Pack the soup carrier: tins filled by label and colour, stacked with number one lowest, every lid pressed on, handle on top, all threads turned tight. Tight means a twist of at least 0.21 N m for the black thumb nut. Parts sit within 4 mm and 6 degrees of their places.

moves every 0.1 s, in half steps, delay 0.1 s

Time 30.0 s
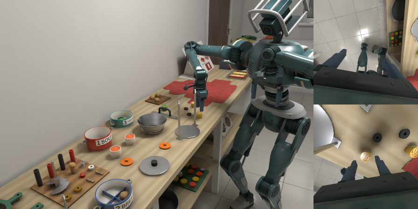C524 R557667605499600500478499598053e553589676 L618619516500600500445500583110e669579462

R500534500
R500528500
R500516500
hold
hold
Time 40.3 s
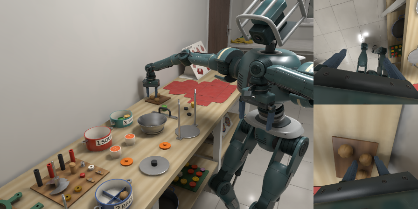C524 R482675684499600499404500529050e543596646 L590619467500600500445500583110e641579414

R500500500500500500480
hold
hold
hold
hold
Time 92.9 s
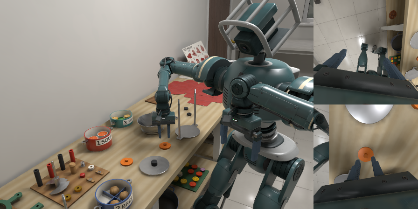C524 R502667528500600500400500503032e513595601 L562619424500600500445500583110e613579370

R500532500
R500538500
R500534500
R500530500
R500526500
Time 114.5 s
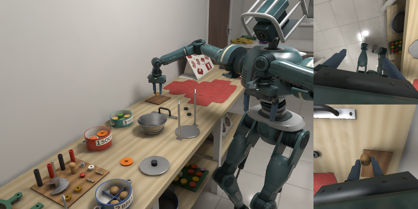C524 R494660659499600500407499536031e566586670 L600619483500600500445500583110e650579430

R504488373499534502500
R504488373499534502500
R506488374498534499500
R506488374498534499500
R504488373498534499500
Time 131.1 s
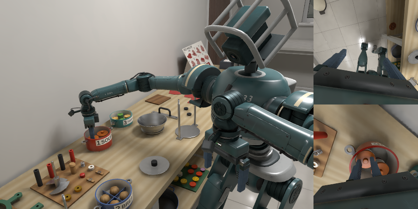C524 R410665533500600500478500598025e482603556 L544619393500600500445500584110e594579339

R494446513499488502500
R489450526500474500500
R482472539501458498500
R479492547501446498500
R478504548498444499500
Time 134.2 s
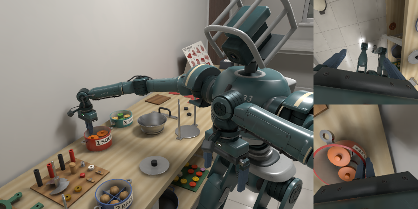C524 R403668549500600499424500565005e478605549 L544619393500600500445500584110e594579339

R524420487498500499500
R548408470
R570414456497498498500
R583428448
R588436445497498498500
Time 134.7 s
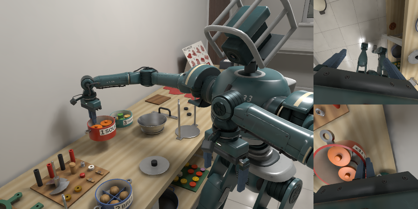C524 R414648542498600500424499564005e486598561 L544619393500600500445500584110e594579339

R589438443498498496500
R589436443498496496500
R589436443
R589436443497498498500
R589436443
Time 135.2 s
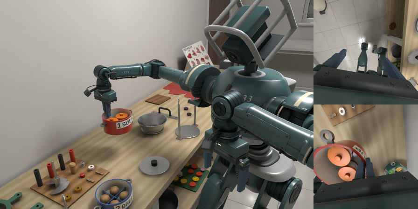C524 R440631526498600500422499562005e498591573 L544619393500600500445500584110e594579339

R589436443498498499500
R586436444498496499500
R586436444
R582440446498498496500
R559456461
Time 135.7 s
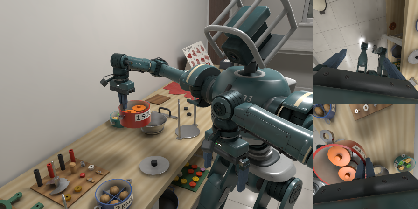C524 R461616513498600500421498561005e499590573 L544619393500600500445500584110e594579339

R531476480
R515486489
R515488489
R516486487497498498500
R515486489e495496494
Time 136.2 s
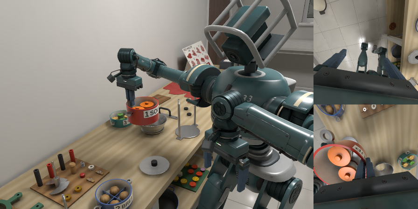C524 R469611508498600500420499560005e495590570 L544619393500600500445500584110e594579339

R514486490e495496494
R515488489498500496500
R515488489
R514486490
R516486492
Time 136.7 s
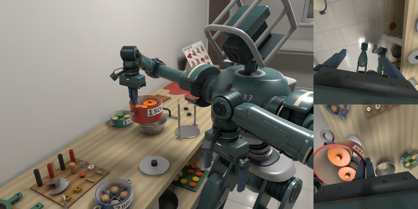C524 R472609506499600499420500560005e494590569 L544619393500600500445500584110e594579339

R520484489
R527476482498498499500e500470497 Le502500501
R531474480e499468492
R526480484
R515486493
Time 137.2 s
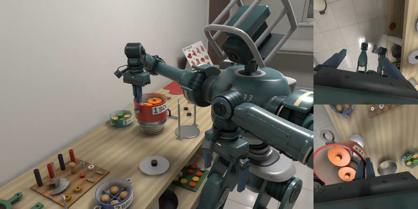C524 R478605503499600500419499559005e493585568 L544619393500600500445500584110e594579339

hold
R500496500498500496500
hold
hold
hold
hold
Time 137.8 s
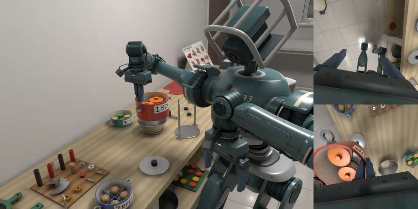C524 R479604502500600500419500559005e493584568 L544619393500600500445500584110e594579339

hold
R501496498
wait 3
B496498500
B488495500
B478490500
B469486500
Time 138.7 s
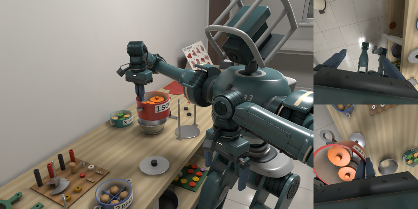C524 R480604505500600500419500559005e494584570 L545619395500600500445500584110e595579341

B460481500
B452478501
B446475501
B442474500
B439473500
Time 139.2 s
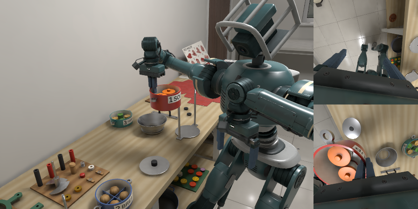C524 R494604528500600500419500559005e507584590 L560619418500600500445500583110e608579362

B438472501
B440473501
B444474500
B449476500
B455479500
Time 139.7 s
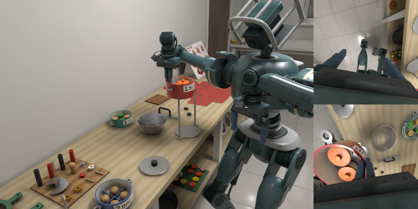C524 R513604558500600499419500559005e525584621 L578619448500600500445500583110e627579392

B463483501
B472488501
B481492500
B491496500
hold
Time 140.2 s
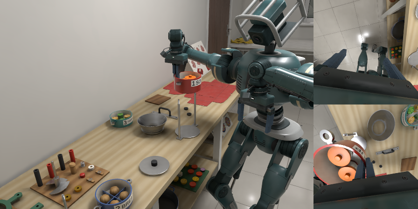C524 R523604573499600499419500559005e536584639 L588619464500600500445500583110e639579410

hold
hold
hold
hold
hold
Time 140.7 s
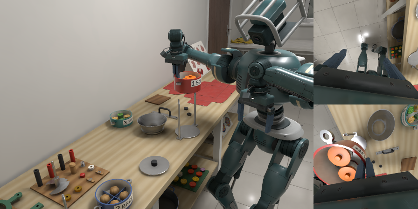C524 R522604572500600499419500559005e536584638 L588619463500600500445500583110e638579410

R499514502
R499534504497502498500
R500554503
R502564501
R503562500
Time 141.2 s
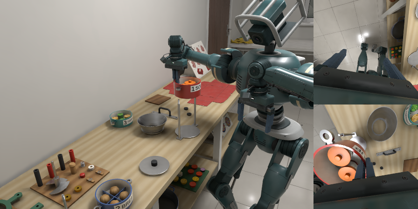C524 R522613573499600499420500559005e538588640 L588619463500600500445500583110e638579410

R501552498
R500538500
R500526500
R502512501
hold
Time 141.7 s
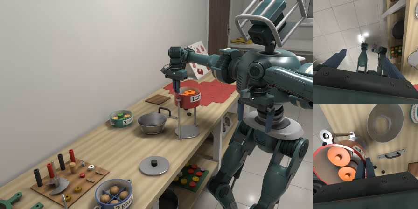C524 R522626573500600499420500559005e542592643 L588619463500600500445500583110e638579410

hold
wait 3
R500496497
hold
hold
hold
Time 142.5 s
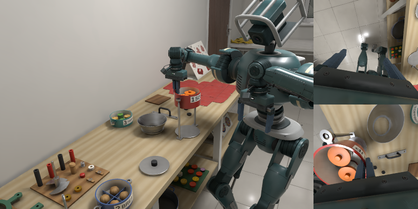C524 R521626573500600499420501559005e541592643 L588619463500600500445500583110e638579410

R503514500
R501530498
R501540498
R500544500
R502560501
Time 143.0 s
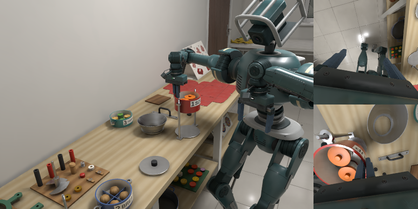C524 R521633573500600499420500560005e542593644 L588619463500600500445500583110e638579410

R502576501
R502586501
R502584501
R502578501
R502566501
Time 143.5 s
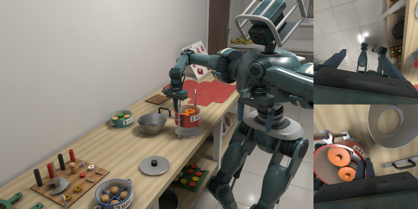C524 R521655573499600499420500560005e545595645 L588619463500600500445500583110e638579410

R502546501
R502526501
R503516500
R503512500
R503506500
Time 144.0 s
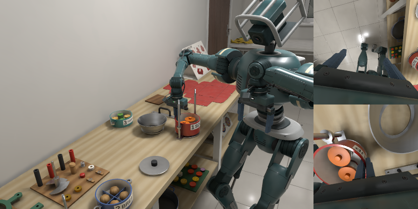C524 R521666573500600499420500560005e543595644 L588619463500600500445500583110e638579410

hold
hold
R500496500
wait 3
R500500500500500500513
hold
hold
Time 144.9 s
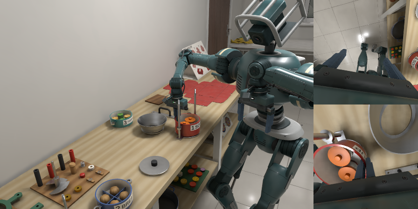C524 R521666573499600499420500560009e542595644 L588619463500600500445500583110e638579410

hold
R500490500
R500468500
R492444494
R473430486
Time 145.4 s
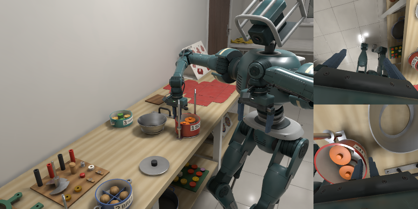C524 R521663573500600499420501560018e543595644 L588619463500600500445500583110e638579410

R448440473500500500506
R421474452
R408504433
R412516420e420470412
R421516410e426470401
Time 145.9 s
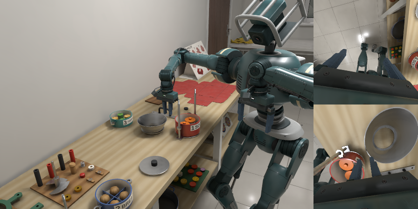C524 R503653561500600499420501560024e527588629 L588619463500600500445500583110e638579410

R430514402500498503500
R437514399
R443516394
R450516391500498500500
R452514388
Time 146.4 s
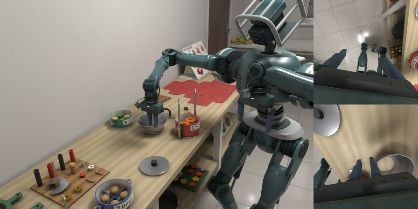C524 R487656537500600499419501559024e514585606 L588619463500600500445500583110e638579410

R453514386500498503500
R454516389
R458514400500498503500
R466512420
R478508448
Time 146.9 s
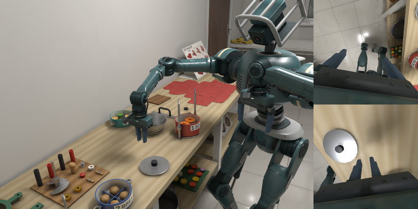C524 R475659505500600500418500557024e510591568 L588619463500600500445500583110e638579410

R489504478
R496502495
hold
hold
hold
hold
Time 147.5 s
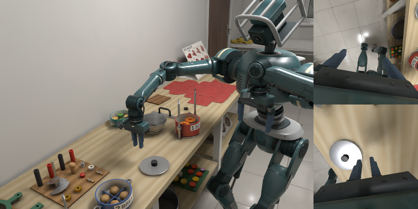C524 R473660500499600500418500557024e511592564 L588619463500600500445500583110e638579410

R499500502
R498502503
hold
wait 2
B502501500
B509504500
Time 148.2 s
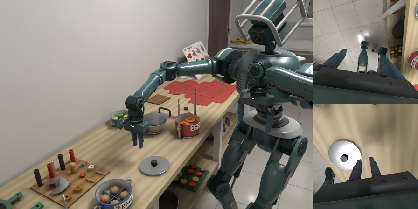C524 R472660501499600500418500557024e511592564 L588619463500600500445500583110e638579410

B520509500
R500502497 B532515500
B542519501
B550523501
B555525501
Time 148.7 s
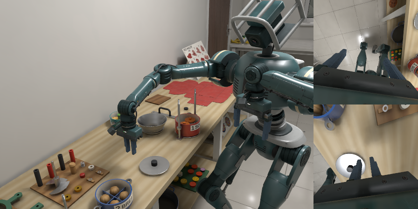C524 R464660486499600500418500557024e504592552 L579619449500600500444500583110e631579398

B557526500
B557526500
B554525500
B549523501
B540519501
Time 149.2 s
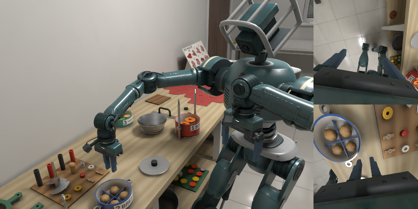C524 R446661457499600500418500557024e486592524 L562619420500600500444500583110e614579370

B530514500
B519508500
B508503500
hold
hold
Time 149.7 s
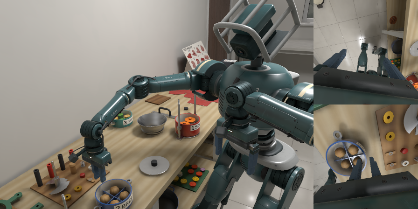C524 R440661446499600500418500557024e478592510 L555619409500600500444500583110e606579356

hold
hold
hold
hold
R498518496
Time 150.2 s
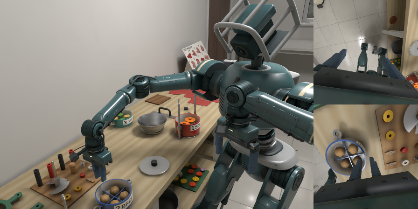C524 R440660447499600500418500557024e478592510 L556619409500600500444500583110e606579356

R497538493
R499544494
R498540499
R500534500
R500528500
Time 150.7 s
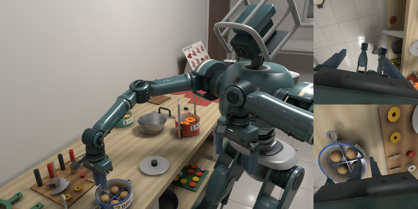C524 R439670446499600500418500557024e479596507 L555619409500600500444500583110e606579356

R501516498
hold
R500500500
R499498502500500500476
hold
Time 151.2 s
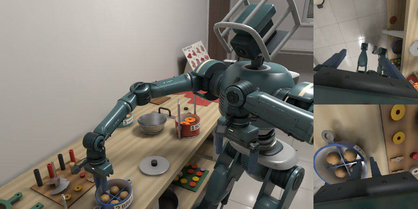C524 R439673445499600500418500557024e479599507 L555619409500600500444500583110e606579356

R500500500
hold
hold
hold
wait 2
R500472500
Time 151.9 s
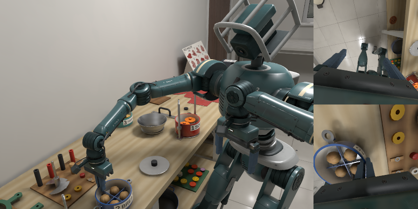C524 R439673446500600499418500557005e479599507 L555619409500600500444500583110e606579356

R503442502
R517414522498500499500
R536406550
R549412573
R558424585500502497500
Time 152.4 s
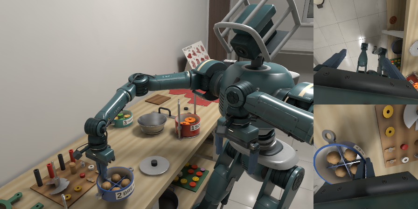C524 R443657451499600500418499557005e477589517 L555619409500600500444500583110e606579356

R561432587
R563432588
R563432588e525472603
R561430590500502497500e532476601
R563430588e537486597
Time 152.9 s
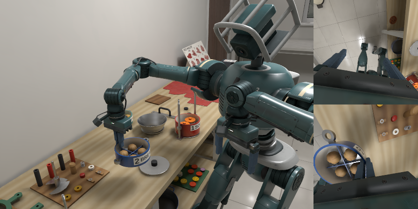C524 R461637476499600500418499557005e482578552 L555619409500600500444500583110e606579356

R561430590e542494593
R563432588
R563432588498502499500
R561432587
R559434586
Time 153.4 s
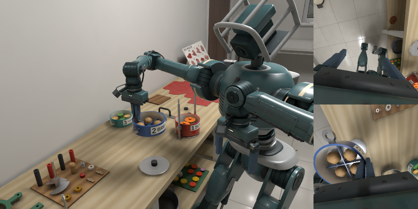C524 R476621498499600499419499558005e492579571 L555619409500600500444500583110e606579356

R548446571
R533462550
R519478525
hold
R500498500
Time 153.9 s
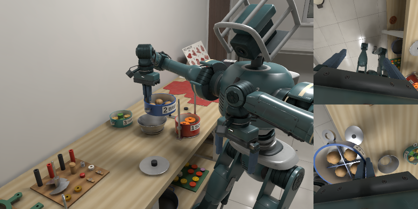C524 R487609514499600499419500558005e501584582 L555619409500600500444500583110e606579356

R500500500500502497500
hold
R500498500
B499499500
B494497500
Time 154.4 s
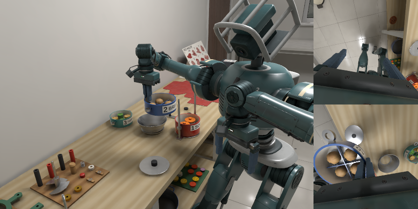C524 R487609514500600499419500559005e501584582 L555619409500600500444500583110e606579356

B484493500
B472488500
B461482499
B453478499
B447475500
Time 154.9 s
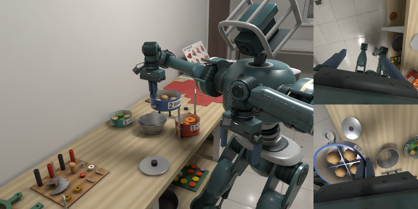C524 R494609526500600500419500559005e507584592 L563619422500600500444500583110e612579366

B443474500
B441474499
B442474499
B446475500
B452478500
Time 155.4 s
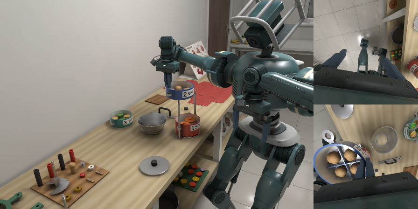C524 R514609559500600499420500559005e528584627 L582619454500600500445500583110e633579401

B460482499
B469486499
B480491500
B492496500
hold
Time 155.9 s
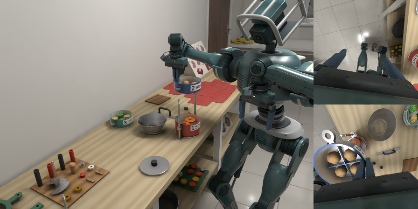C524 R522609573499600499420500559005e537584641 L591619468500600500445500583110e641579414

hold
hold
hold
hold
hold
R500512503
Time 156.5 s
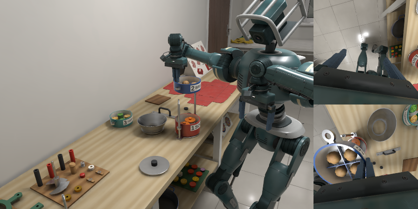C524 R522609572500600499420500559005e536584640 L590619467500600500445500583110e641579414

R501528506498498499500
R501542506
R500548503
R499544502
R499534502498500499500
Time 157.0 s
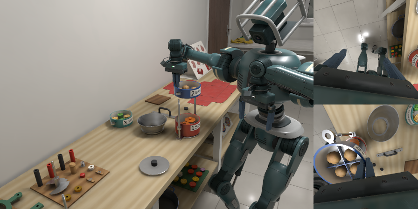C524 R522617573500600499419500559005e539587643 L590619467500600500445500583110e641579414

R500526500
R503520500
R502512501
hold
R501498498
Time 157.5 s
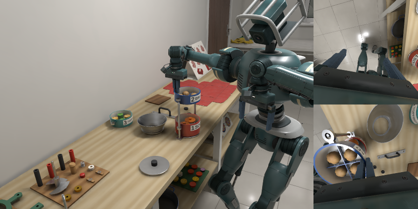C524 R521625573500600499419500559005e540589644 L590619467500600500445500583110e641579414

hold
R500500500
R500516500
R501536498
R501552498
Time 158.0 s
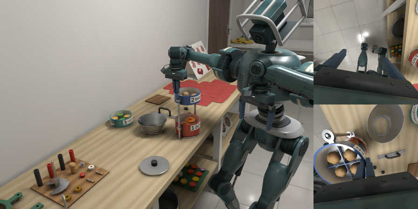C524 R521627573500600499419500559005e541590645 L590619467500600500445500583110e641579414

R500564500
R500580500498500499500
R502586501
R502570501
R502544501
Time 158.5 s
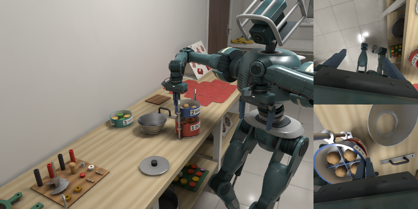C524 R521645573500600498419501559005e542593646 L590619467500600500445500583110e641579414

R502526501
R502520501
hold
hold
hold
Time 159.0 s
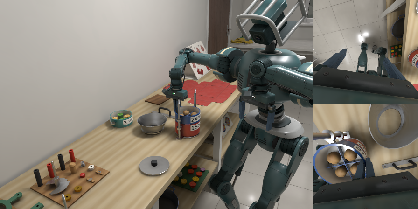C524 R521653573500600498419501559005e542593646 L590619467500600500445500583110e641579414

R500498500
hold
hold
hold
R500500500500500500513
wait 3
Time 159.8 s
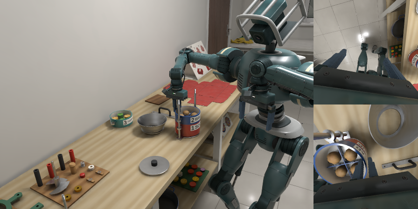C524 R521653573500600498419501559018e542593646 L590619467500600500445500583110e641579414

R500490500
R500466500
R496446499498506499506
R482440505498522499500
R469452510500538500500
